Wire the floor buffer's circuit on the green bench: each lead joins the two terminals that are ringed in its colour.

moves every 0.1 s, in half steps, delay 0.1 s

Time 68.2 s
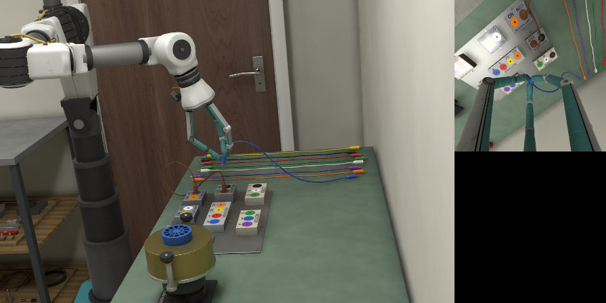C518 R485618622533594511590465527010t500484700i509504698m491504698e371543595

R530560391514488453500
R523588413511492461500
R513604444506498476500
R506600470502500486500
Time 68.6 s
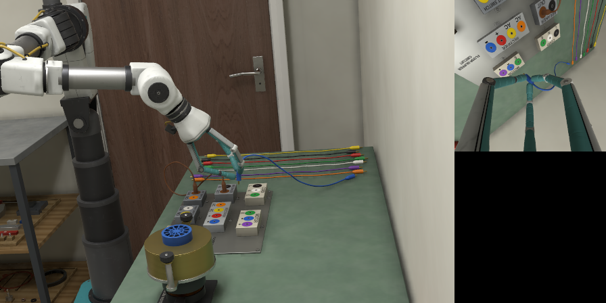C518 R492626604556580523574440529010t500484700i509504698m491504698e361546596

R500578492
R499556501
R497528503
R497512506
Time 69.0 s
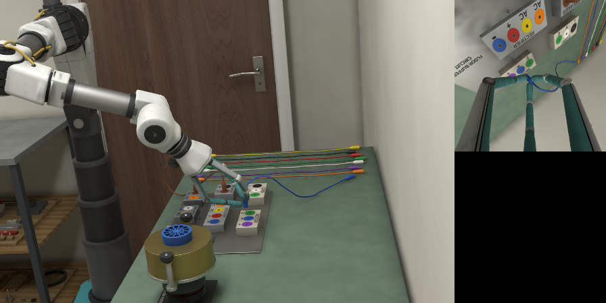C518 R493641600561576524570435528010t500484700i509504698m491504698e366545595

hold
hold
hold
hold
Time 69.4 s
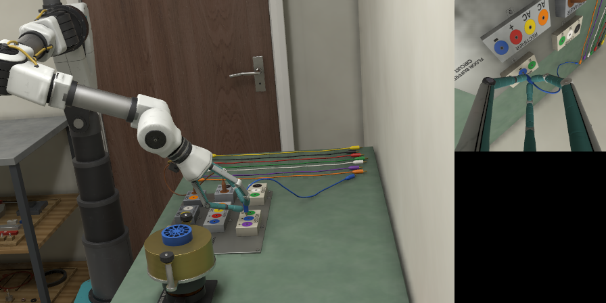C518 R493643600561576524570435528010t500484700i509504698m491504698e367545595

R497496503
hold
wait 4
R497494506
hold
